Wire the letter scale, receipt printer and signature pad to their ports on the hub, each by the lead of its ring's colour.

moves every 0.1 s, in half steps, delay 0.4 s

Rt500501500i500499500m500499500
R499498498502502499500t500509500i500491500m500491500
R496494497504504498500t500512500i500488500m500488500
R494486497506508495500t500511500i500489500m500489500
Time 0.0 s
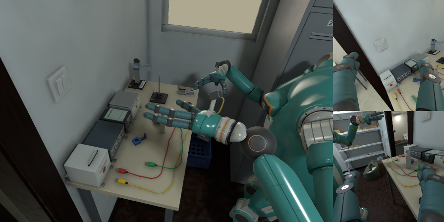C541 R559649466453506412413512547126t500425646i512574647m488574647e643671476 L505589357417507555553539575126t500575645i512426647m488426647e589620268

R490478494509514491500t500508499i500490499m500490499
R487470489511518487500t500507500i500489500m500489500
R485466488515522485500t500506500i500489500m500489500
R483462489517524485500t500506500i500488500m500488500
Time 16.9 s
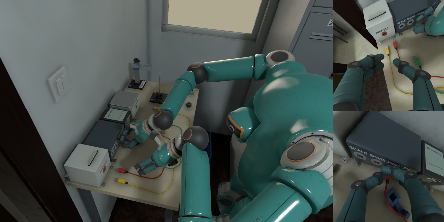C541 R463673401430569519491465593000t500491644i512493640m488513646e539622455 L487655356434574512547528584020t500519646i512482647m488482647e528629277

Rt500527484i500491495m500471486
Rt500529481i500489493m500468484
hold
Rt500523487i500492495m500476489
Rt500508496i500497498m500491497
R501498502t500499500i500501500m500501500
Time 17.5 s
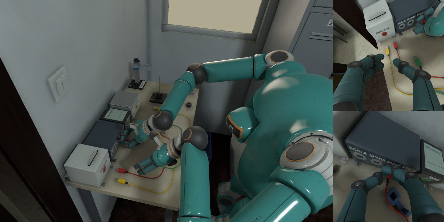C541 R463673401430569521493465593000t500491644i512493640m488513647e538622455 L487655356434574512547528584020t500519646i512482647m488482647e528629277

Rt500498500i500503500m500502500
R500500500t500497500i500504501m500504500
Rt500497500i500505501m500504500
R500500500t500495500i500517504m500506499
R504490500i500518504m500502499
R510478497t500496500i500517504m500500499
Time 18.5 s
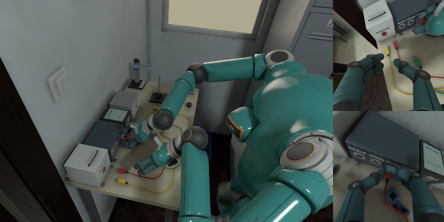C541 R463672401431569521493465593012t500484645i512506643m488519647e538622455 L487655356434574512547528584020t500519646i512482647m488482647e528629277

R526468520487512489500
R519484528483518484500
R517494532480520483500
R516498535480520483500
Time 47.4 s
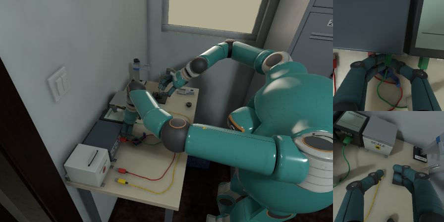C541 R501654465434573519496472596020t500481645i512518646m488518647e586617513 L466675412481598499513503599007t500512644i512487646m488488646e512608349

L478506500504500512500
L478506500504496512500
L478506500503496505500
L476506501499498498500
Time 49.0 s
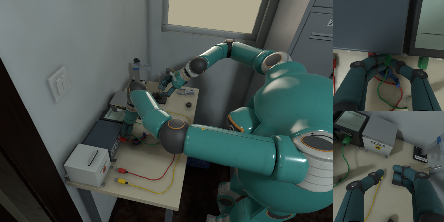C541 R501654465434573519496472596020t500481645i512518646m488518647e586617513 L465675412480598500514503599007t500512644i512487646m488489645e512608347

hold
hold
R501512497 L502502495t500473483i500524488m500521489
R501524493 L500502496t500485492i500512494m500510495
R500542487 Lt500501500i500499499m500498500
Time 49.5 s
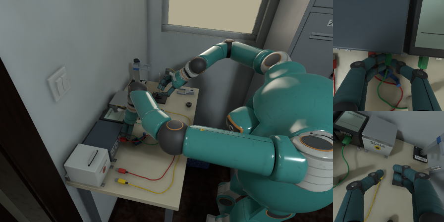C541 R500654466434573519496472596020t500481645i512518646m488518647e586617513 L466675412479598501514503599007t500512644i512488646m488489645e511607346

R499552485 Lt500506501i500494500m500493501
R498546488 Lt500507502i500494501m500492502
R500530491 L501500497i500494501m500492501
R500516496 L505492497t500503501i500493502m500497501
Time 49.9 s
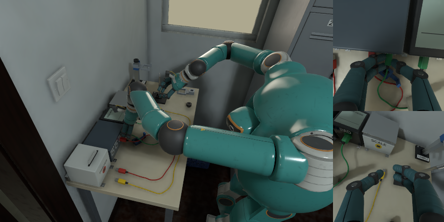C541 R500657465434573519496472596020t500481645i512518646m488518647e586619513 L465675412479598500514503599008t500513644i512488646m488489645e511607346

L509482495t500501500i500493502
L515470494t500499500m500501500
L521458493i500500501
R502500499 L528450485501502502500i500502500
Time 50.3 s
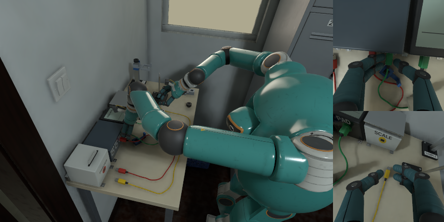C541 R500666462434573519496472596020t500481645i512518646m488518647e585626510 L466674412479598500515503599021t500520646i512483646m488481647e511607345

L530452471500506504500
L522466450499512512500i500502499
L512480433497518520500
L509490421496520522500
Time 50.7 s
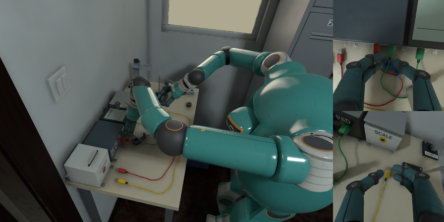C541 R500666462434573519496472596020t500481645i512518646m488518647e585626510 L469666410479598501515503599022t500519646i512479647m488481647e510603342

L508492419498522522500
L508494419498522522500
L509492421498520522500
L508492419498520522500
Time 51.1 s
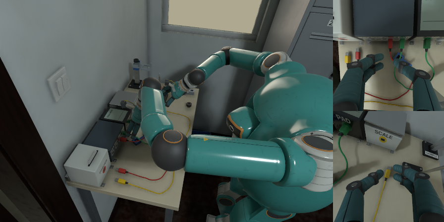C541 R500667462434573519496472596020t500481645i512518646m488518647e585626510 L473659398467594502525506597020t500519646i512482647m488482647e508598327

L508492419498522522500
L506494420499522523500
L506492420499520523500
L508494428497518520500
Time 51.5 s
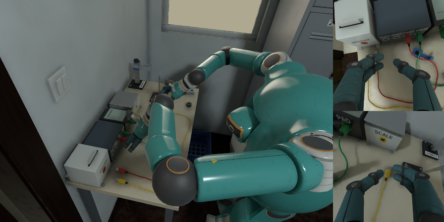C541 R500666462434573519496472596020t500481645i512518646m488518647e585626510 L474657381451587507538513592020t500519646i512482647m488482647e510595306

L505494441498516517500
L503496458499512512500
L502498474499506507500
L501500488
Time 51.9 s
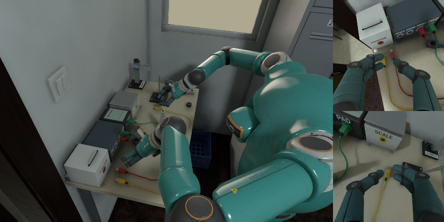C541 R500666462434573519496472596020t500481645i512518646m488518647e585626510 L476655363438577515548523585020t500519646i512482647m488482647e518593285

hold
L498500501500500500500
hold
hold
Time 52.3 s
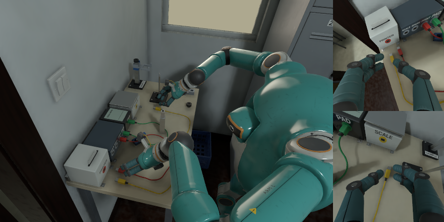C541 R500666462434573519496472596020t500481645i512518646m488518647e585626510 L476654355433572519552528580020t500519646i512482647m488482647e525592274

R496508502
R496518505
R494532510e507508501
R491542514e507512501
R494542510e508516498
R497540504e507520496
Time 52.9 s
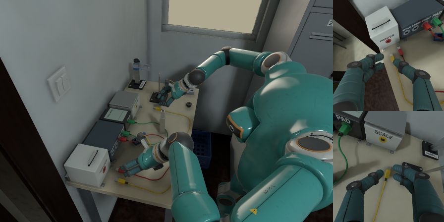C541 R500667462434573519496472596020t500481645i512518646m488518647e585626510 L476654355433572519552528580020t500519646i512482647m488482647e526592273

R498528501e504514495
R500524500e503512496
R500516500e504508498
R500514500e504508498
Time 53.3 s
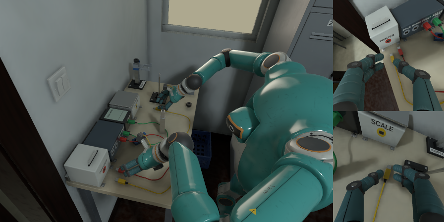C541 R499675464434573519496472596020t500481645i512518646m488518647e586629510 L476655355433572518552528580020t500519646i512482647m488482647e525592273

R500508500e502504499
hold
hold
hold
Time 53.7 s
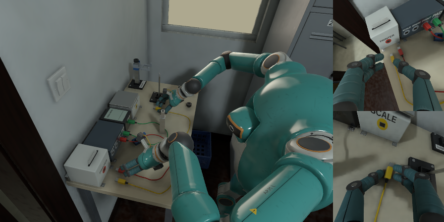C541 R498681464434573519496472596020t500481645i512518646m488518647e587632509 L476654355433572519552528580020t500519646i512482647m488482647e526592273

R501502502t500502501i500496500m500496500
R501500502t500503501i500495500m500495500
Rt500504500m500495500
R499500503t500505500i500495500m500495500
Rt500505500i500495500m500495500
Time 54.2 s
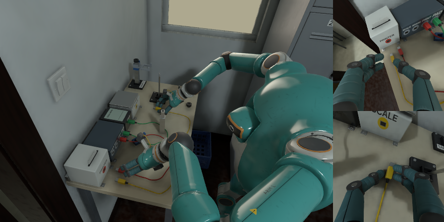C541 R498681464434573518496472596019t500482645i512518646m488518647e587632509 L476654355433572519552528580020t500519646i512482647m488482647e526592273

Rt500499500i500495500m500499500
Rt500499500i500495500
Ri500495500m500500499
Rt500502499i500500499m500498499
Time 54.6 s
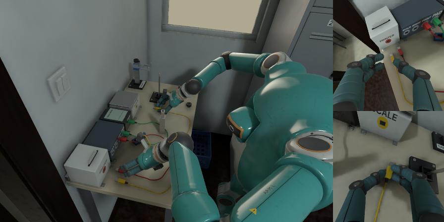C541 R498681464434573519496472596009t500486646i512511647m488513647e587632509 L476654355433572519552528580020t500519646i512482647m488482647e526592273

Rt500515494i500492496m500488496
Rt500526487i500483491m500479491
Rt500527485i500481490m500477489
Rt500523487i500487493m500476488
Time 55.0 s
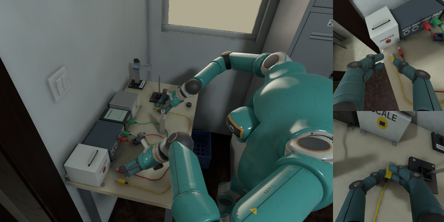C541 R498681465434573519496472596009t500485646i512508647m488513647e587632509 L476654355433572519552528580020t500519646i512482647m488482647e526592273

Rt500518490
Rt500512494i500498499m500478490
Rt500509496i500500501m500481492
R500498500
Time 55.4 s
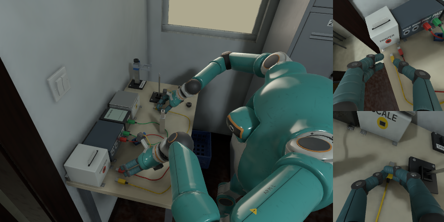C541 R498681464434573519496472596000t500492643i512497641m488514648e587632509 L476654355433572518552528580020t500519646i512482647m488482647e526592273

R500490500i500499500
R500478500
R493466495503502501500
R482460487509502500500
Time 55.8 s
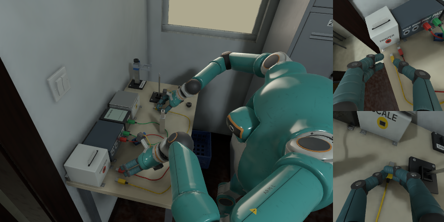C541 R498681464434573519496472596000t500490644i512499643m488514648e587632509 L476654355433572519552528580020t500519646i512482647m488482647e526592273

R465464467517502498500
R453474452523502497500e411504447
R451492458519502497500e421504449
R457508473512502498500
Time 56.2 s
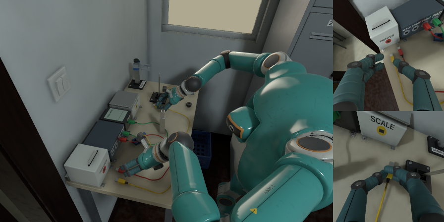C541 R497675464434572520497470595000t500490644i512498643m488514648e586630509 L476654355433572519552528580020t500519646i512482647m488482647e526592273

R466516486
R477510494503500501500
R487506498
hold
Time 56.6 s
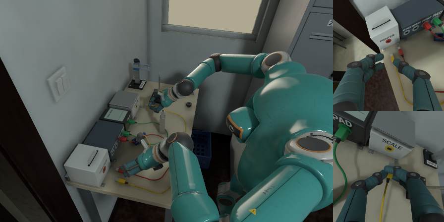C541 R488671456436570531497458590000t500490644i512498643m488514648e570631500 L476655355433572518552528580020t500519646i512482647m488482647e525592273

R500500500
hold
Rt500509496m500481491
hold
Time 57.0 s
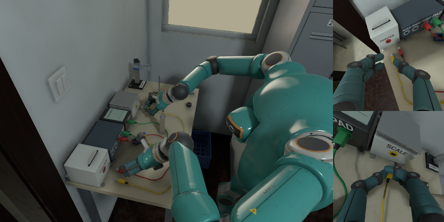C541 R483673454436570533498455590000t500490644i512498643m488514648e566633495 L476654355433572518552528580020t500519646i512482647m488482647e525592273

R496500502499498498500t500510496i500497499m500479491
R491500505497496499500
R489500508496496500500
R489500508496496500500
R489500506496496500500
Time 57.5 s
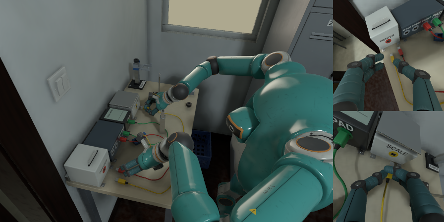C541 R483673454436570532497456590000t500490644i512498643m488513647e566633495 L476654355433572519552528580020t500519646i512482647m488482647e525592273

R488500502
R488500502
R488500502
R490500503
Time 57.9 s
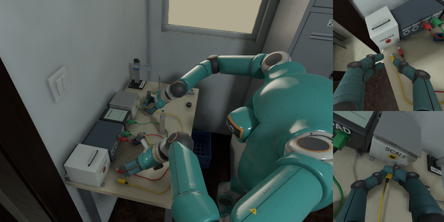C541 R480673456435571528494459591000t500489645i512497642m488513647e567632497 L476654355433572519552528580020t500519646i512482647m488482647e525592273

R492500502
R491500500
R491500500
R490498503t500514494i500497498m500480490
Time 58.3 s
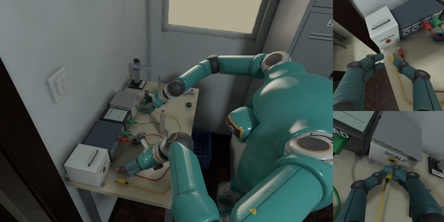C541 R478674456435571527494459591000t500489645i512497642m488513647e566632496 L476654355433572519552528580020t500519646i512482647m488482647e525592273

R487500505t500517492i500495497m500477489
R487500505t500521489i500492495m500475487
Rt500524487i500491494m500473486
Rt500527485i500489493m500471484
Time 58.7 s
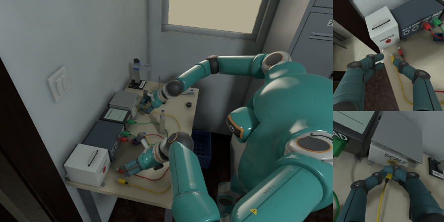C541 R477674456435571527494459591000t500489645i512497642m488512647e565632496 L476654355433572519552528580020t500519646i512482647m488482647e525592273

Rt500529482i500488492m500468482
hold
R493500504
R500500504t500528483e503492505
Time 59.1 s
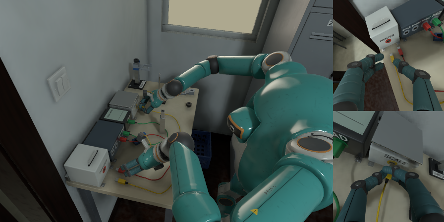C541 R477673456436571527494459591000t500489645i512495641m488512646e565632495 L476654355433572519552528580020t500519646i512482647m488482647e525592273

R512500501
R524500494500502500500
R531502491500504500500t500526485i500491494m500469482
R526498493t500520490i500495497m500473486
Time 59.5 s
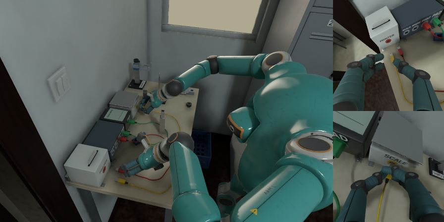C541 R477673456435571527494459591000t500490644i512494640m488512647e565632495 L476654355433572519552528580020t500519646i512482647m488482647e525592273

R516500496500502500500t500514493i500499499m500477488
R505502497500502500500t500510496i500502501m500480491
hold
R500500500
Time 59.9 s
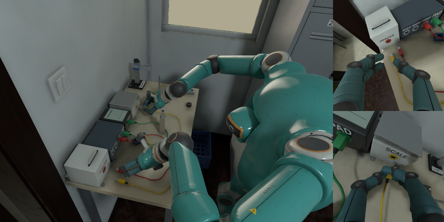C541 R482673455435571529495459591000t500490644i512494640m488512647e566632496 L476654355433572519552528580020t500519646i512482647m488482647e525592273

hold
R499498503500498500500
R494498505496492500500
R490500507492488502500
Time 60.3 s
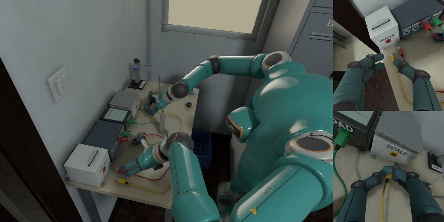C541 R483674455436571529496459591000t500489645i512496642m488512647e567633496 L476654355433572519552528580020t500519646i512482647m488482647e525592273

R489498508493488504500
R489498506495490503500
R488500506
R487500505
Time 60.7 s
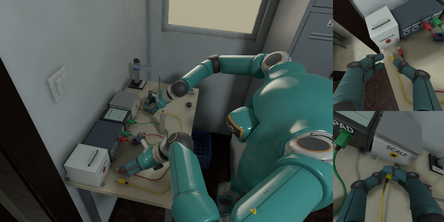C541 R482673455434571525493461592000t500488645i512496642m488512647e568632498 L476654355433572519552528580020t500519646i512482647m488482647e525592273

R488500499
R491500500
R492500502
R490498503
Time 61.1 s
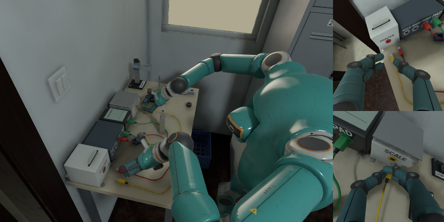C541 R479673457432571520489464592000t500488645i512496642m488512647e571631500 L476654355433572519552528580020t500519646i512482647m488482647e526592273

R490500503
R492500502e496492500
R490500503t500514494i500498499m500479489
Rt500517492i500496498m500477488 L500500500
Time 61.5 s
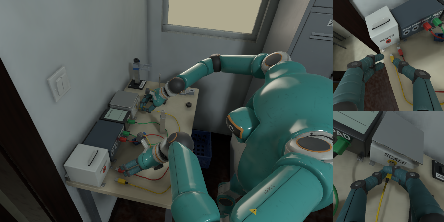C541 R477673457432571519488464592000t500488645i512496642m488512647e570631499 L476654355433572518552528580020t500519646i512482647m488482647e525592273

Rt500520490i500494496m500474486
R496500502t500524488i500492495m500472485
Rt500526485i500490494m500470483
Rt500529483i500488493m500468481
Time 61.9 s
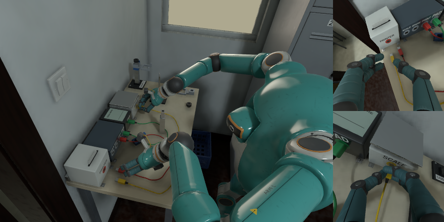C541 R476673457432571519488464592000t500489645i512496641m488512647e569630499 L476654355433572519552528580020t500519646i512482647m488482647e526592273

Rm500467480
R495500503i500489493
R490502503501496502500
R487502505501494502500
